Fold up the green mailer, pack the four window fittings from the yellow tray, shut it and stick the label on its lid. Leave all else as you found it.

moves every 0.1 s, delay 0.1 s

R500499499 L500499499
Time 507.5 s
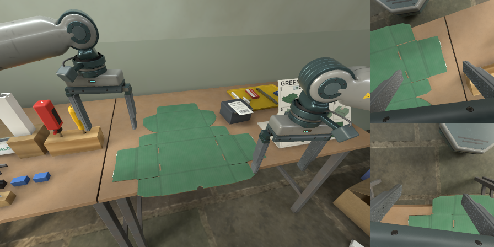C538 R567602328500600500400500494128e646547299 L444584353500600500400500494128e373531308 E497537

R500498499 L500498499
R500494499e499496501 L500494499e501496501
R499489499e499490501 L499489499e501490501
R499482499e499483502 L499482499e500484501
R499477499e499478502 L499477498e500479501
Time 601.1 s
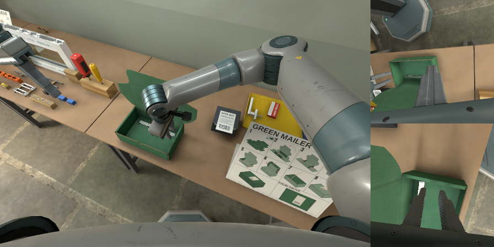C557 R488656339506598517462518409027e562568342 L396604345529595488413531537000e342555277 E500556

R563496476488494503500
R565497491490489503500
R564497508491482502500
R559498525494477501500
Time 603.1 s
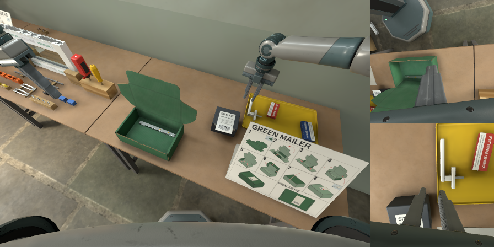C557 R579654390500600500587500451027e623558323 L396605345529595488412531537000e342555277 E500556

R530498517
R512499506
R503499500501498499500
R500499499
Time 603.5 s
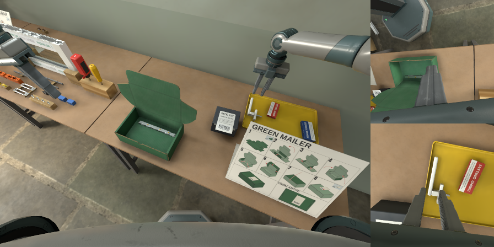C557 R589654396499600500594501467027e623559322 L396604345528595488412531537000e342555276 E500556

hold
R501508501500500500503
R503524503
R504539504
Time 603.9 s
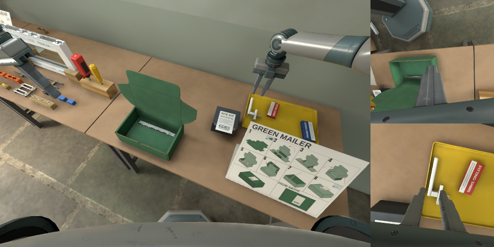C557 R590656397500600500595500467030e623559323 L396604345529595488412531537000e342555277 E500556

R505546505
R505545505
R504540503e482525507
R503535501
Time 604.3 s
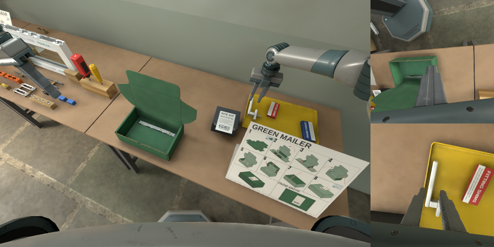C557 R591671399500600499595500468030e618568324 L396604345528595488412531537000e342555276 E500556

R502531500
R503524499
R506515497
R507508497
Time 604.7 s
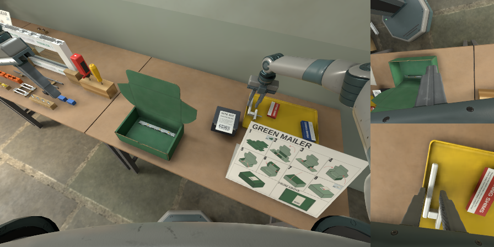C557 R592681399500600500595500467030e614575326 L396604345529595488412531537000e342555276 E500556

R505507497
R503507498
R502506498
R502506498
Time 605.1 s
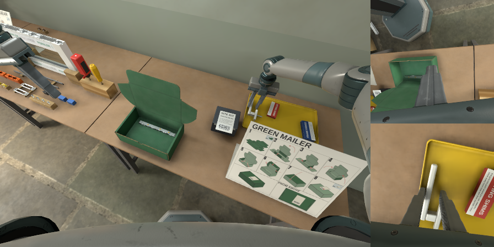C557 R593683399499600501595501468030e615577326 L396604345529595488412531537000e342555277 E500556

hold
hold
hold
R501501499
R501498499
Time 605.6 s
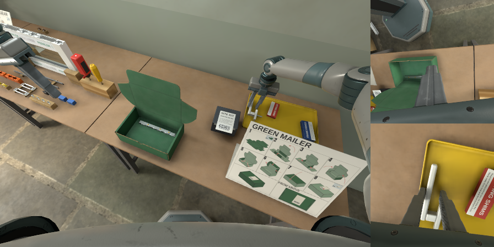C557 R593683400499600501595501468030e615577326 L396604346529595488412531537000e342556277 E500556

R504497499
R507498499
R507502499
R504506498
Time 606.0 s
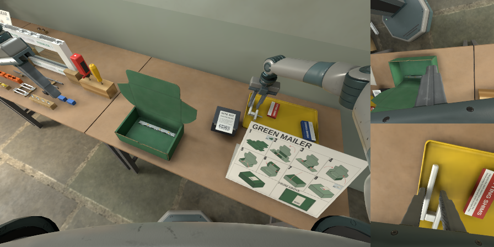C557 R594682399500600500595500468030e615576325 L396604345529595488412531537000e342555277 E500556

hold
hold
hold
R500500499
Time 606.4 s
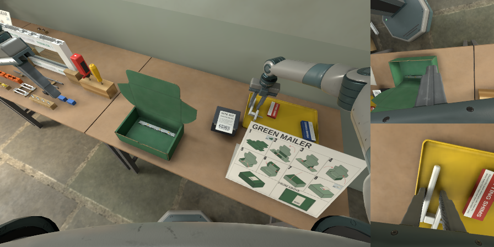C557 R595684399500600500595500467030e614578325 L396604345529595488412531537000e342555276 E500556

hold
R500499499500500500470
hold
hold
hold
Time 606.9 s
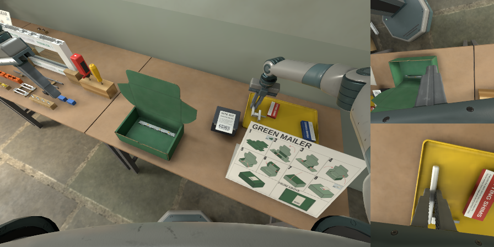C557 R595684399500600500595500467011e614578325 L396604345529595488412531537000e342555277 E500556

R500497498
R500484498
R501468499e508480500
R501450499e513468500
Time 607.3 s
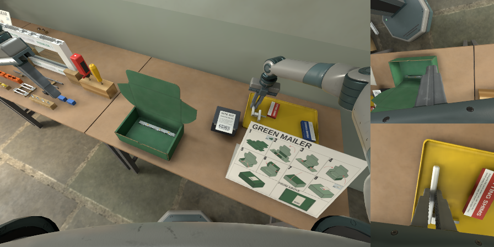C557 R594682399500600500595500468011e615577325 L396604345529595488412531537000e342555276 E500556

R501440499500501500500
R498434497
R495433494499503500500
R484440484499509500500
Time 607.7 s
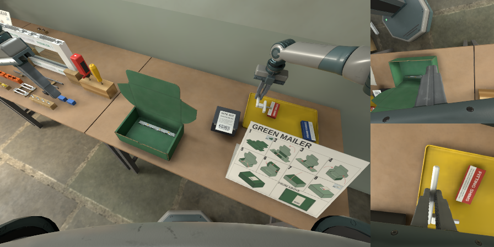C557 R594662399500600501594500467011e621565323 L396604345529595488412531537000e342555276 E500556

R472450473499516500500e512470494
R460465463499522500500e508475496
R453478457499526500500e504482498
R449489454499528500500e501489500
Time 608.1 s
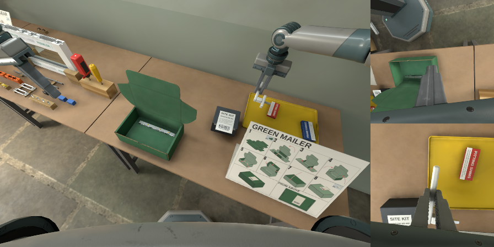C557 R584646390501600501586500449011e627554320 L396604345529595488412531537000e342555277 E500556

R448496453499529501500e497495502
R448499453499529501500
R447500452499529501500
R447500452500529501500
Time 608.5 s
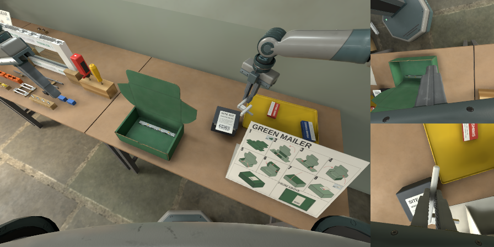C557 R567644375501600501564500423011e627551320 L396604345529595488412531537000e342555277 E500556

R447499452500529501500
R448499453499530501500e479503515
R448500453499529500500e474503518
R449500453499529500500e469503520
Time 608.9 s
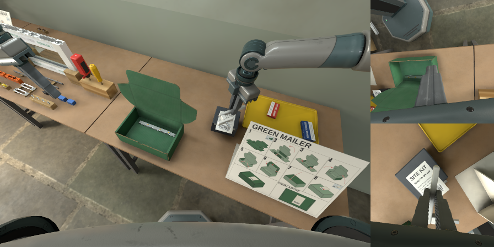C557 R548645359500600501534501406011e623552323 L396604345529595488412531537000e342555277 E500556

R449500453499529500500e468505520
R449499453499529501500
R448499454500529501500
R446500456500528501500
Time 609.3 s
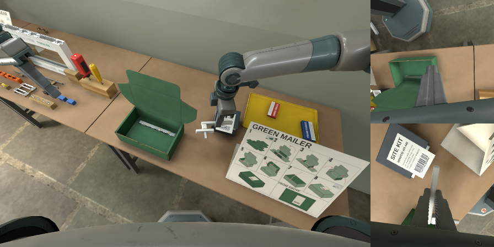C557 R531645343501600500500500400011e612552330 L396604345529595488412531537000e342555277 E500556

R443502462500527500500
R439503474501524500500
R436506486501519500500e433515519
R435508502502513501500e433513515
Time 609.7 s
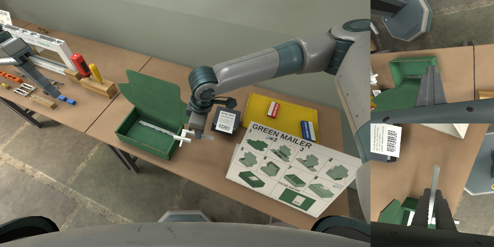C557 R511646332502600501470501405011e594557338 L396604345528595488412531537000e342555277 E500556

R436510515502508500500e433511511
R439511525503504500500e438509508
R441511530504501500500
R442512532504500500500
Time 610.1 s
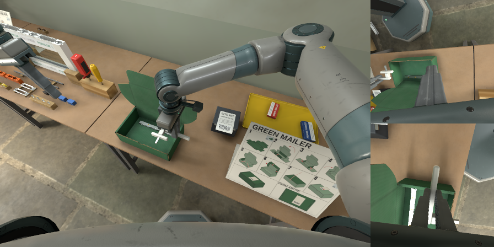C557 R489650337503600503461504408011e571561342 L396604345528595488412531537000e342555277 E500556

R442511533504500500500
R442511534504500500500
R443513533504500500500
R448520532504499500500e440516487
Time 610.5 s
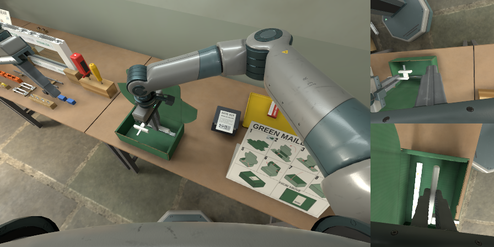C557 R468653348504600506460507408011e551564342 L396603345528595488412531537000e343555277 E500556

R456531528e447522484
R473543522503499500500e460528484
R488552515e475534485
R499551509e486534487
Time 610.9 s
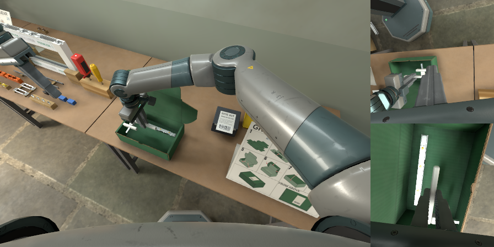C557 R454666357505600508461509408011e532572337 L397605345529595488412531537000e343555277 E500556

R503546507e491530488
R504537504501500501500
R504529503
R503517501
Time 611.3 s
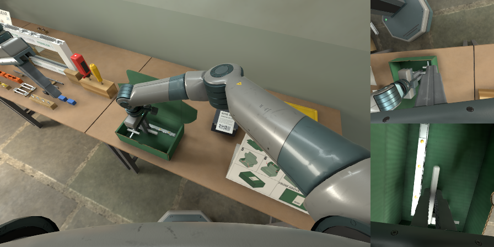C557 R454682359505599509461510409011e528582333 L397604345528595488412531537000e343555277 E500556

hold
hold
hold
R502503500501500499510
hold
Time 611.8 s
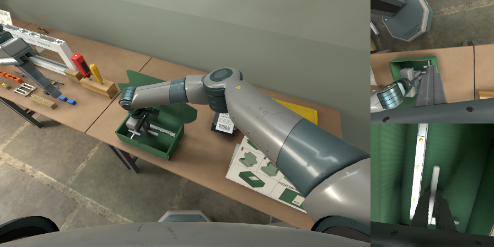C557 R454684359504600509461510408011e528585332 L397604345529595488412531537000e343555277 E500556

hold
hold
hold
hold
R501496499
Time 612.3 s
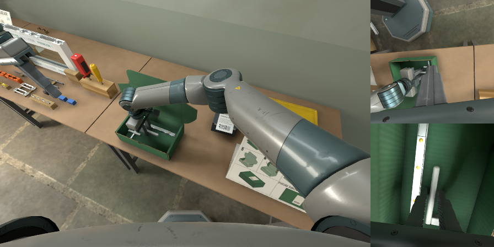C557 R454685359504600509461510409021e528585332 L397604345529595488412531537000e343555277 E500556

R500479497
R500459495
R500443494e508465513
R503439492e510462513
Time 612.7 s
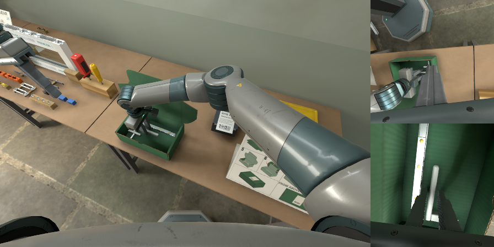C557 R454679359505599510461511409021e529582333 L397604345529595488412531537000e343555277 E500556

R515445485499500500500e522465514
R529455477498500500500e535472514
R546471471497500501500e549482514
R556484467496500501500e557487512
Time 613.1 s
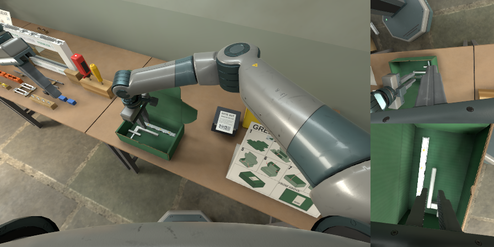C557 R458661355504599510461511409021e537570339 L397605345529595488413531537000e343555277 E500556

R562493465496500501500e560495508
R563496464496500501500e561496505
R562497463496500501500
R562498464496500501500
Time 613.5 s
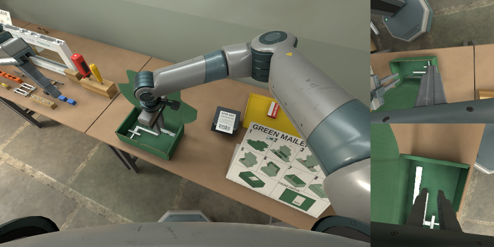C557 R477656344502600507461507408021e557566342 L397604345529595488413531537000e342555277 E500556

R564498467496500500500
R566498474496500500500
R568498487496499500500
R568498503e565490485
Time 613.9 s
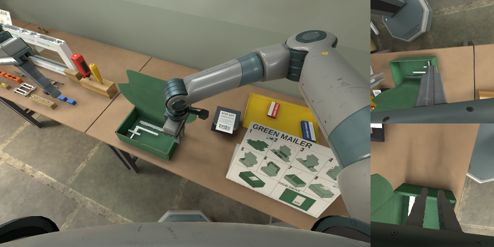C557 R498655333501600503461503408021e579565341 L396604345529595488413531537000e342555277 E500556

R563498522497499500500
R556499536498498500500
R550499546
R547499550500498500500
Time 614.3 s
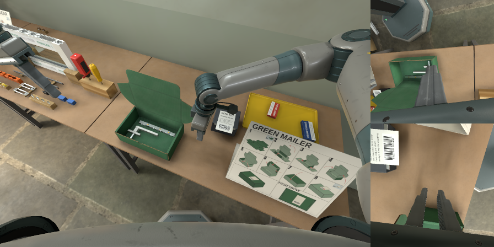C557 R519654338500600500462500407021e600561336 L396604345529595488412531537000e342555277 E500556

R548499551501498500500
R551499548501498500500
R556499541500498500500e528492485
R560499534500498499500
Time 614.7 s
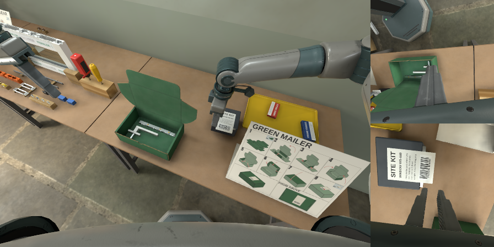C557 R535654355500600500465500406021e612559330 L396604345529595488412531537000e342555277 E500556

R565499523501497499500
R567499515
R570498507501498500500
R570498501500498500500e538496469
